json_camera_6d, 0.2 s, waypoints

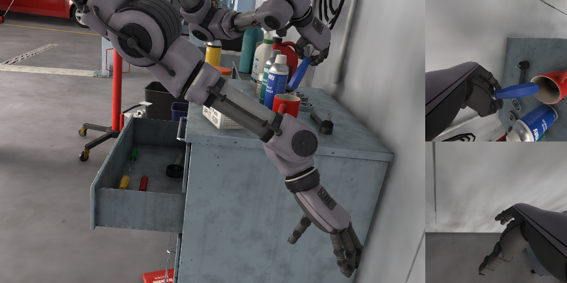R 211 212 775, -11 92 37, 85 28 -45, 96, tips 15 -12 123, 26 105 124, 5 106 125, -16 106 122, -40 102 103. L 276 -244 1165, -6 38 92, -93 -36 9, 16, tips 14 -33 123, 22 -67 125, 5 -61 124, -12 -42 56, -28 -40 51. Base. Camera 739, 11 -92 -37
{"right": {"position": [0.211, 0.212, 0.775], "rotation": [0.522, -0.259, 0.813, 0.846, 0.284, -0.452], "gripper": 0.096, "thumb": [0.015, -0.012, 0.123], "index": [0.026, 0.105, 0.124], "middle": [0.005, 0.106, 0.125], "ring": [-0.016, 0.106, 0.122], "little": [-0.040, 0.102, 0.103]}, "left": {"position": [0.276, -0.244, 1.165], "rotation": [-0.369, 0.851, -0.374, -0.927, -0.364, 0.087], "gripper": 0.016, "thumb": [0.014, -0.033, 0.123], "index": [0.022, -0.067, 0.125], "middle": [0.005, -0.061, 0.124], "ring": [-0.012, -0.042, 0.056], "little": [-0.028, -0.040, 0.051]}, "base": [0.000, 0.000, 0.000]}

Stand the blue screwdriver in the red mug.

{"right": {"position": [0.211, 0.212, 0.774], "rotation": [0.522, -0.259, 0.813, 0.846, 0.283, -0.453], "gripper": 0.096, "thumb": [0.015, -0.012, 0.123], "index": [0.026, 0.105, 0.124], "middle": [0.005, 0.106, 0.125], "ring": [-0.016, 0.106, 0.122], "little": [-0.040, 0.102, 0.103]}, "left": {"position": [0.260, -0.252, 1.162], "rotation": [-0.328, 0.908, -0.261, -0.943, -0.297, 0.152], "gripper": 0.002, "thumb": [0.019, -0.062, 0.111], "index": [0.020, -0.044, 0.117], "middle": [0.005, -0.047, 0.118], "ring": [-0.012, -0.043, 0.056], "little": [-0.028, -0.041, 0.050]}, "base": [0.000, 0.000, 0.000]}
